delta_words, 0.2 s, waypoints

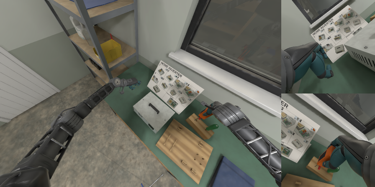R 413 559 204, -1 100 1, 76 0 65, 36, tips 15 21 124, 21 71 125, 4 72 125, -12 69 122. L -35 688 485, 29 94 17, -82 34 -47, 14, tips 17 -26 106, 17 -68 107, 6 -43 74, -10 -40 66. Base. Head 11 59. Camera 827, 0 86 52, 100 0 0

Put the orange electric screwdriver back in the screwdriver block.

R right 30 down 12 away 2 cw 7 close 16t503541484i498476493m500487495r501494498 L away 1 tipaway 0t500500500i499500500m500500500r500500500 B500500500 E500500
